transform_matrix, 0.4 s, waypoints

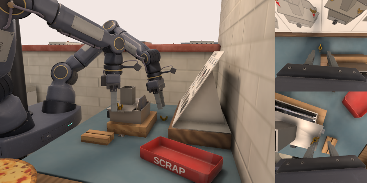R 432 -23 955, 0 0 -100, 38 -93 0, 44. L 569 198 912, 25 -2 -97, -8 -100 0, 40. Camera 720 -690 1154, -28 94 -20, 96 29 1
right matrix: 0.927 0.376 0.003 0.432 0.376 -0.927 0.000 -0.023 0.002 0.001 -1.000 0.955; gripper: 0.044
left matrix: 0.966 -0.076 0.246 0.569 -0.073 -0.997 -0.022 0.198 0.247 0.003 -0.969 0.912; gripper: 0.040

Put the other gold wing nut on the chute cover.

right matrix: 0.926 0.378 0.001 0.446 0.378 -0.926 0.002 -0.002 0.002 -0.002 -1.000 0.953
left matrix: 0.966 -0.076 0.246 0.569 -0.072 -0.997 -0.022 0.198 0.247 0.004 -0.969 0.912
